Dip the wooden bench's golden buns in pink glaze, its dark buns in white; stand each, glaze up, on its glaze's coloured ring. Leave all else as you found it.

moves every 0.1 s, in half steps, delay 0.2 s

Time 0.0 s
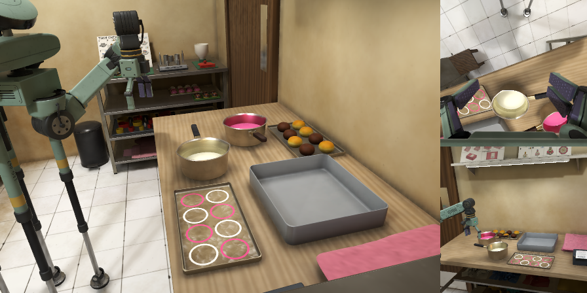C526 R431579504500600500514500599120e397553580

hold
R500494500
R500480500e500482500
R500468500e500466500
R500462500e500460502
R500470500e500468502
R500484500e500482500
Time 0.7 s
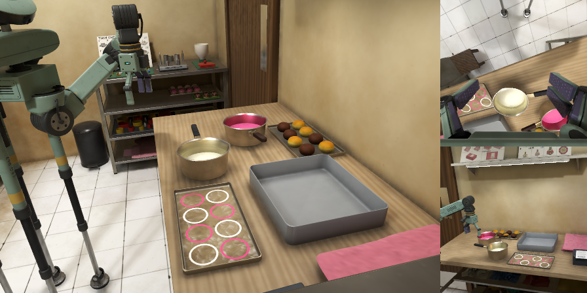C526 R431572504500600500514500599120e397547580

hold
hold
B501501500
R500500500 B503506502
B507513505
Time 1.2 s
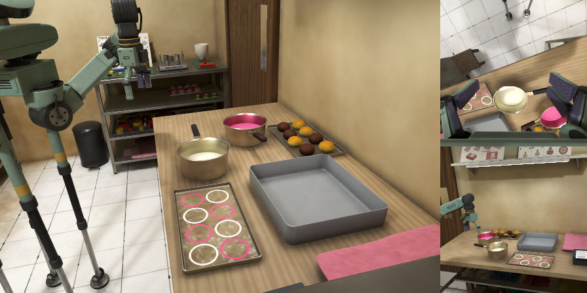C526 R431570504500600500514500599120e398545580

B512521508
B516527511
B518533513
B520536514
B521538514
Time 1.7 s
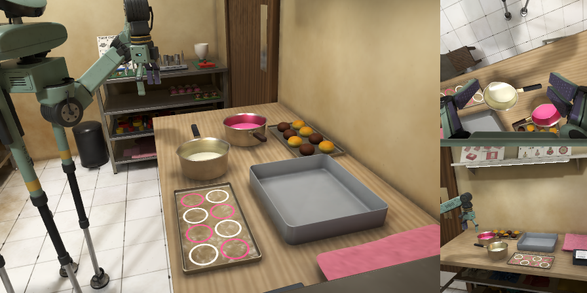C526 R441571523500600500510500600120e404545595

B522539515
B521538514
B520535513
B517530512
B514524510
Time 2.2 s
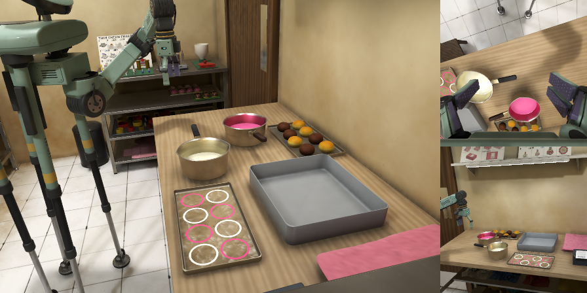C526 R454571547500600500505500600120e414545620

B509517507
B505510503
hold
hold
hold
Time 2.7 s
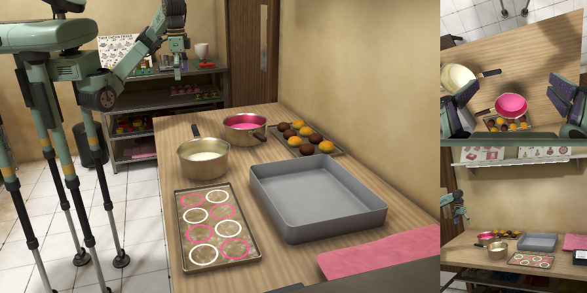C526 R459571558500600500503500600120e418545630

hold
hold
hold
R501500494496498501500
R503502485491496504500
R505504475485492507500e506504499
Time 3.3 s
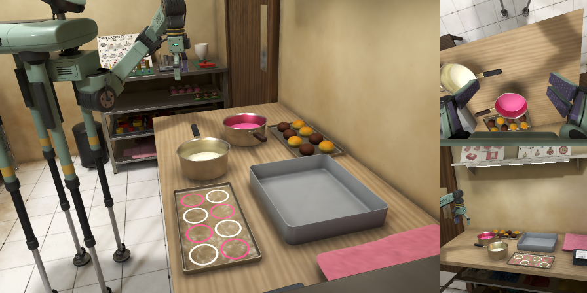C526 R459571558500600500503500600120e418545630

R507504462479488508500e504504499
R507502450472484512500e508508500
R511498439465480517500e513514502
R517492430459474520500e514516499
R522484422454468525500e516520499
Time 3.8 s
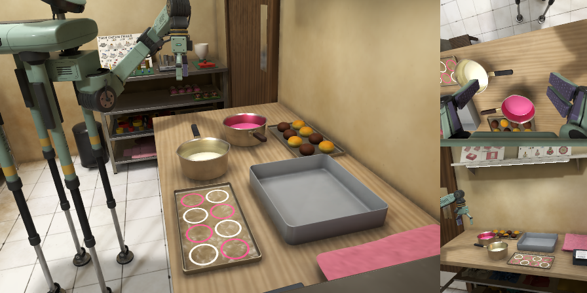C526 R461571548492598480491519598120e420547629

R529472419449464530500e518522501
R541460417446458537500e520524500
R557448416441452544500e522526498
R575436422439446553500e522530498
R596428437438444559500e524532497
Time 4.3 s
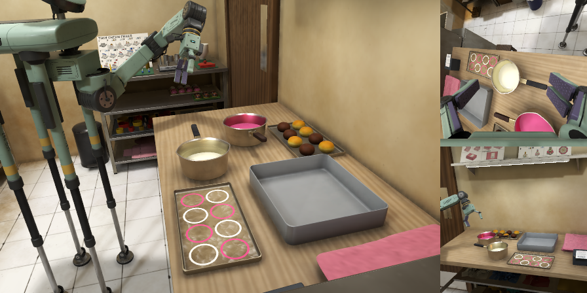C526 R469564526482575436451549572120e426552628

R619424451437440565500e524534497
R641430473436436571500e524536497
R669438498434434578500e526538495
R685458528434434580500e524538495
R697482552435434584500e523538493
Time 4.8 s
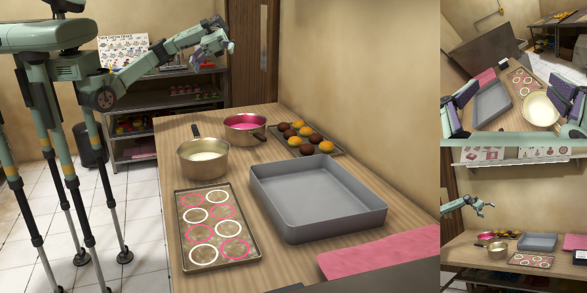C526 R500545513500519402403524505120e433560626

R701508571436434580500e526536489
R696530576443434564500e529534482
R671548563461434542500e532526474
R644562541485436525500e536516463
R609568516509446515500e533510459
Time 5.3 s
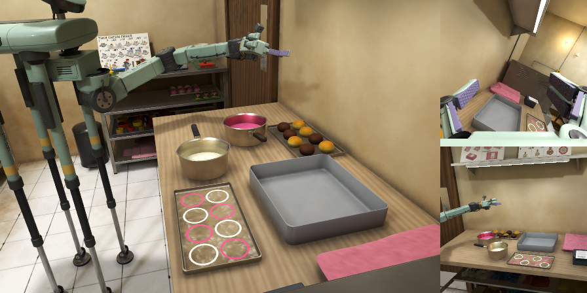C526 R556547529561485422429445455120e441568621

R577570499522458510500e529506460
R560574493531464510500e529502458
R546588487538472517500e526500456
R531592482539480521500e524498457
R517592481539486523500e519500462
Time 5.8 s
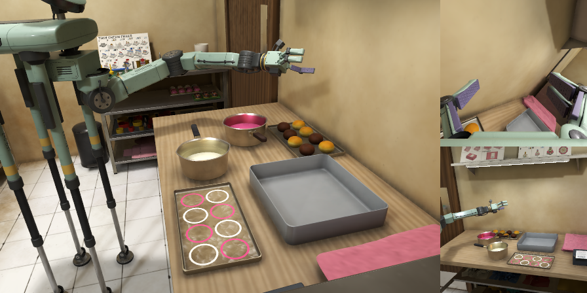C526 R576564530585503447456450426120e449569609

R504590477537492523500e519498462
R493586475535498524500e516496464
R487580474535502524500e516498464
R481572475531506523500e512498469
R477564476527508521500
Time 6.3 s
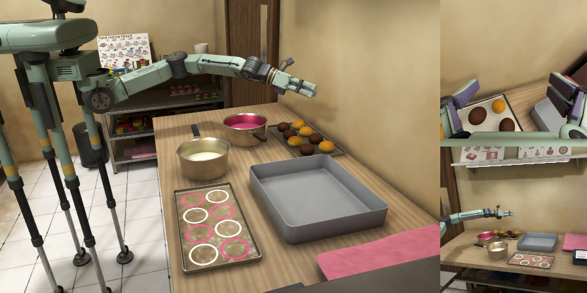C526 R578590523584539462471474408120e453569599

R475554478522510520500
R476544480519510517500
R481534483515508513500e506496480
R486524489510506510500e503494485
R490514492507504507500
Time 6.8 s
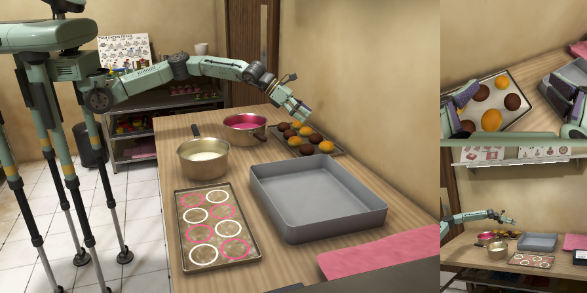C526 R572605518573559466466487407120e456568594

R495508497
R498502500500500502500
hold
hold
hold
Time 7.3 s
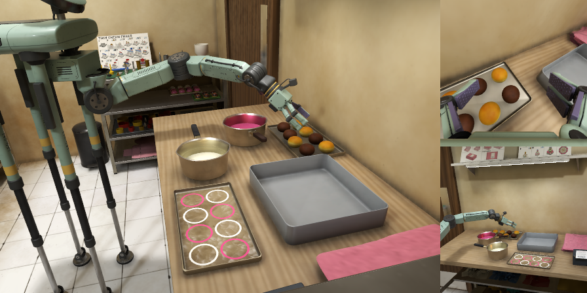C526 R571607517570563466465489407120e456568592

R500500500500500500460
R500500500500500500460
R500500500500500500460
R500500500500500500460
R500500500500500500460
R500500500500500500465
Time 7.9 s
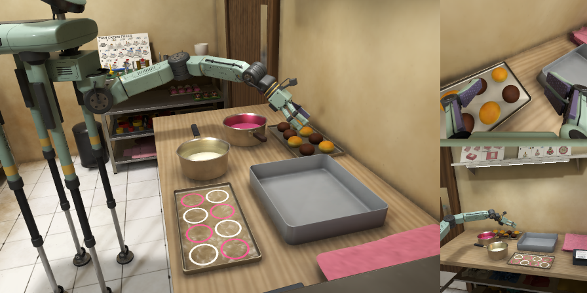C526 R571607517570563466465489407106e456568592

hold
hold
hold
hold
R500500500500502498500
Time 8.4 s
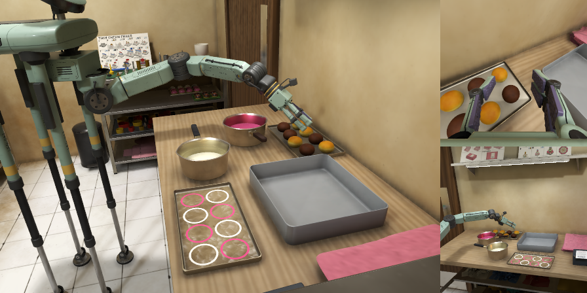C526 R571607517570563466465489407067e456568592

R500502500499506496500
R500516500497508494500
R500536500495510493500
R498544500494512491500
R498536502497510493500
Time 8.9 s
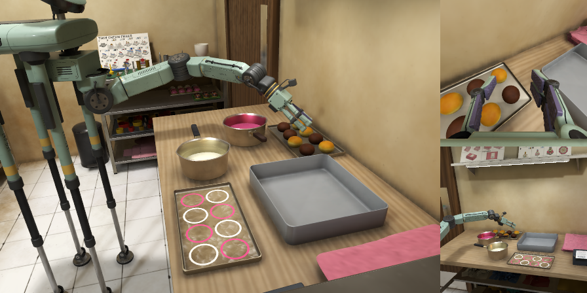C526 R571609517570560462460489409067e456572596

R500522500497508494500
R500510498
hold
hold
hold
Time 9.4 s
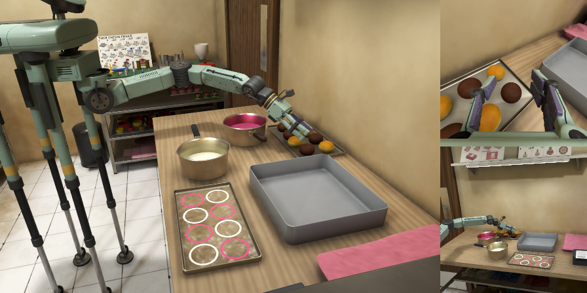C526 R570616517570556456454488412067e456577599

hold
R502516500e500498498
R506532497
R509542494
R509546494
R509542494
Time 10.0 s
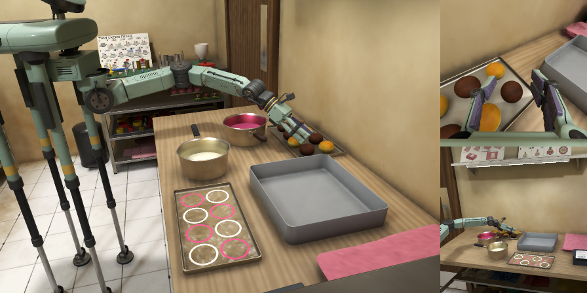C526 R571622516570556456454488412067e456580597

R507538495
R504528497
R502520502
hold
R500502500
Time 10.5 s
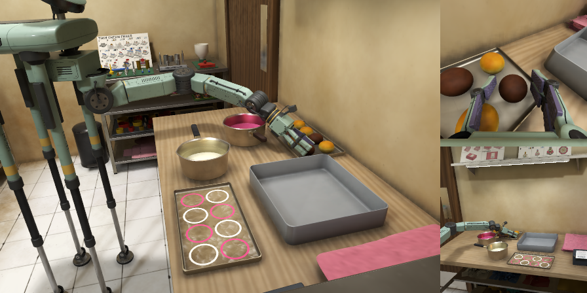C526 R573631515570556456454488412067e458585596

R500500498500500500479
hold
hold
hold
hold
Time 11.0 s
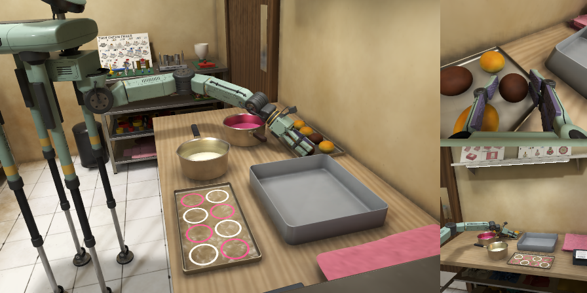C526 R573631515570556456454488412054e458585595

hold
hold
hold
hold
hold
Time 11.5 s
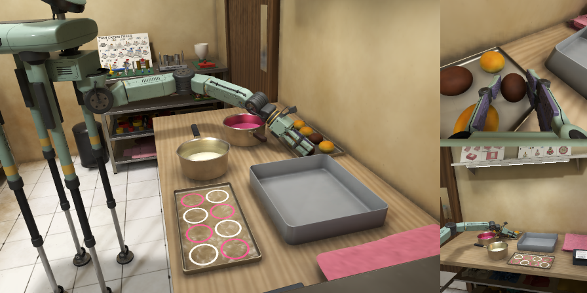C526 R573631515570556456454488412047e458585595

hold
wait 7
R500482498
R498458498500498502500e496472501
R489422498495494505500e494450503
R479396496486486511500e489438508
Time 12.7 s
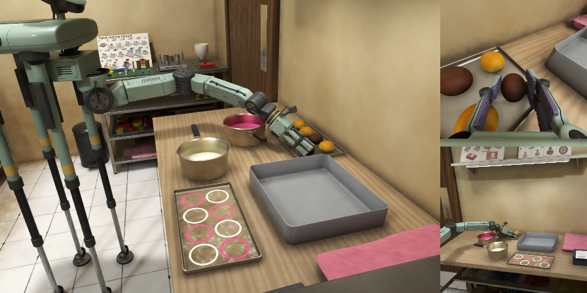C526 R573627515570556456454488412047e458583595

R457388490474474521500e481430516
R436400484461462532500
R419432479450452538500e481468528
R410464479445444543500e482494534
R408488477441440544500
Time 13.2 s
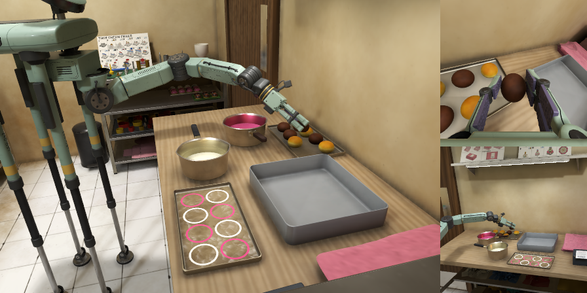C526 R562602512570559459480461410047e453567601

R406496475441438544500
R404502476441438542500
R399502475439434544500e492498514
R395502473437430545500e495498507
R395502473439428542500e500504502
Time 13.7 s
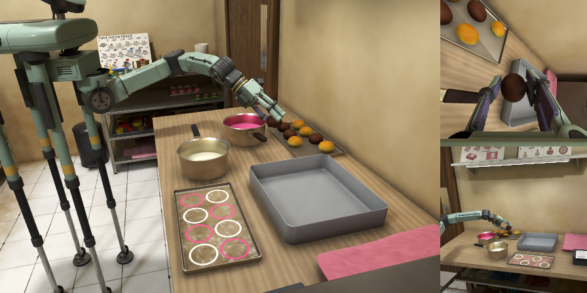C526 R533599506567566464552425460047e449566607

R393504474437424543500e505508495
R393504474437424543500e510512488
R393504472439422540500e514512479
R391506472439420540500e517512472
R399512473444424537500e520516468
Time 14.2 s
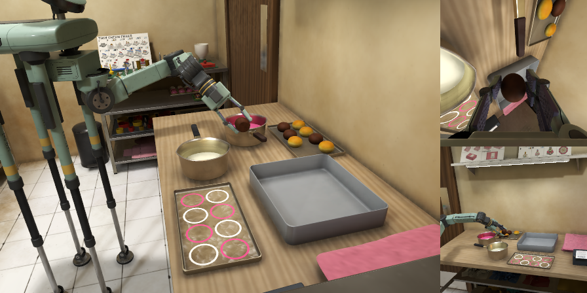C526 R507600500564571470576448539047e451568605

R414524476451434532500e520520466
R433530482462446524500
R457526490477466517500
R474518493486480511500
R489510496
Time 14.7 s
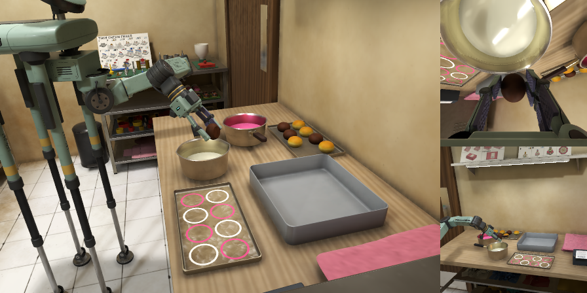C526 R484604494561575475543495590047e455573598

hold
hold
hold
hold
R504520497499500496500
R507542497497500493500
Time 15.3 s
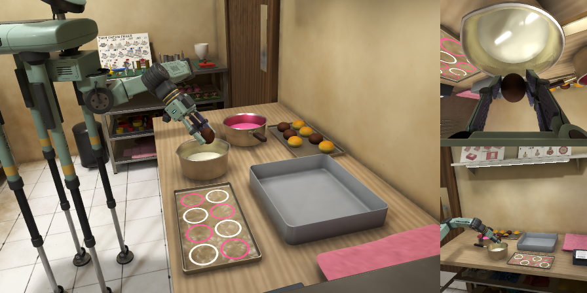C526 R482606493560576475538500592047e456574597

R515558493496500489500e503530507
R519560492495500487500e503530506
R517556493493500487500e502534502
R513552493494500489500e501530506
R507540497e501520504
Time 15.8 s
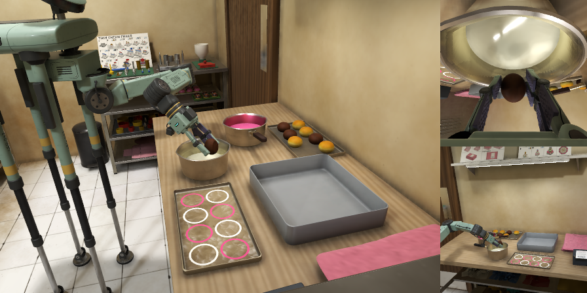C526 R486620492567569472538500592047e456582598

R502526500500502498516e500518500
R498512500e500508498
R498506500500500500500
R500500500
hold
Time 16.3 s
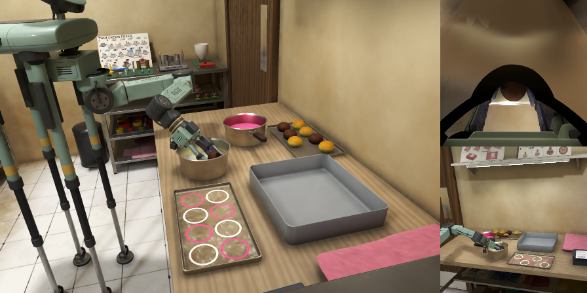C526 R487627491569567471539500592055e457585598

hold
hold
R493500503
R485500507500500500483
R489500504
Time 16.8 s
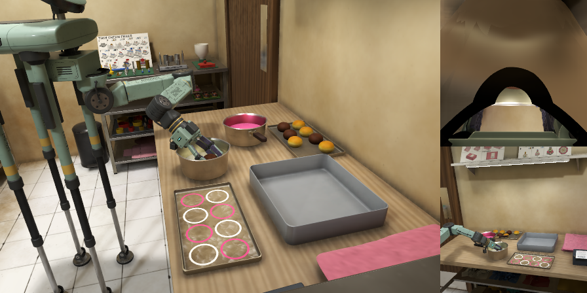C526 R487627491569567471539500592063e457585599

hold
R500502500
hold
hold
hold
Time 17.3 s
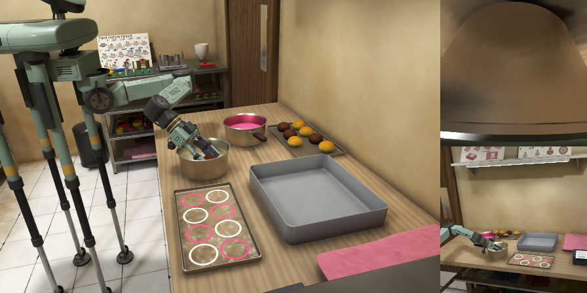C526 R485627492569567471539500592051e456586599

hold
hold
hold
hold
hold
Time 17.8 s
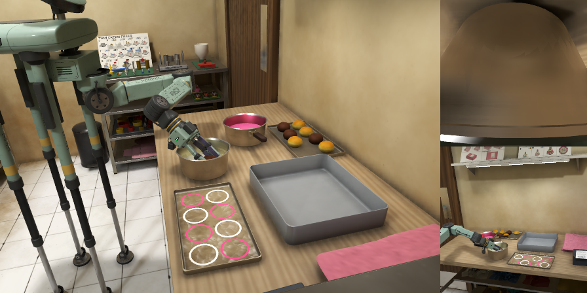C526 R485627492569567471539500592047e456586599

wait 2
R500490500
R500480500
R500462500
R500448500e498470498
R498436500e496462501
R500432500e496464501
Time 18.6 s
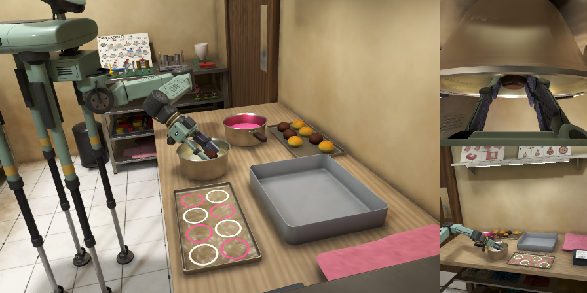C526 R485617492569567471539500592047e456582599

R500442500502502500500e496468499
R500454500504504497500
R500476500511514496500
R502488500519526494500
R502496500531540490500
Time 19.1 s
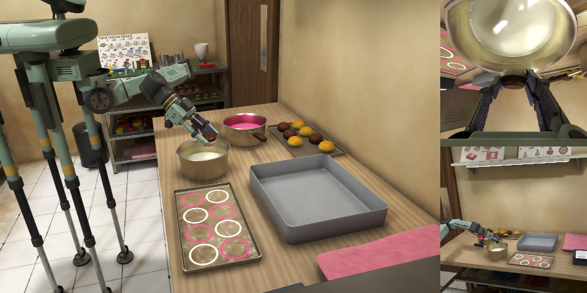C526 R484605492568567470546494589047e455574599

R500500498540554484500e484472521
R498502498549566478500
R498500500552574476500
R500500500552576472500e478470525
R500500500553576467500
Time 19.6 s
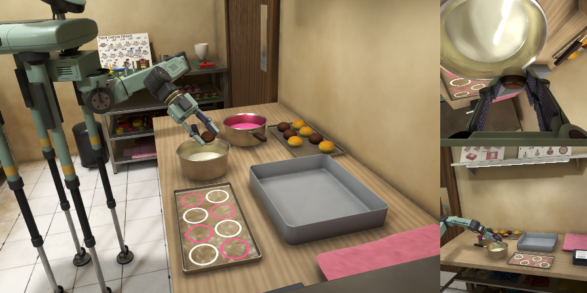C526 R484605492561570463577458548047e451567605

R498500500550574464500
R500500500548570462500
R500498500547566458500e492498512
R500498498546562454500
R500500498544554453500e501510506
